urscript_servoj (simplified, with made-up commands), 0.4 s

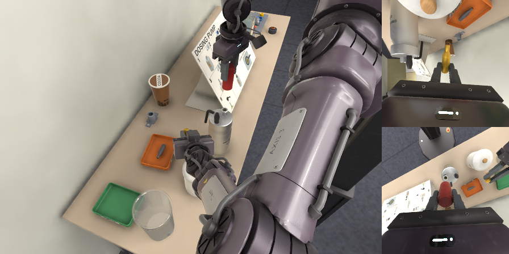R joints 137 2 -120 123 -42 27 -137, 316 24 375, 0 0 -100, 22 98 0, 33. L joints 29 89 -92 126 20 5 41, 369 205 238, 62 -62 -49, 75 65 13, 18. Torso joints 945. Base. Camera 105 589 853, 34 -53 -78, -87 -50 -4
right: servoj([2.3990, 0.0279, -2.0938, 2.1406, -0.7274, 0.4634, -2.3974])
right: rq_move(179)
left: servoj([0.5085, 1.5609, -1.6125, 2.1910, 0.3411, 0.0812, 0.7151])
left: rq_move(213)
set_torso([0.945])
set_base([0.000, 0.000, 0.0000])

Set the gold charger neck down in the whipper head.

right: rq_move(202)
left: servoj([0.2886, 1.3758, -1.7663, 2.2242, 0.8170, 0.1904, 0.5260])
left: rq_move(231)
set_base([0.000, 0.000, 0.0001])
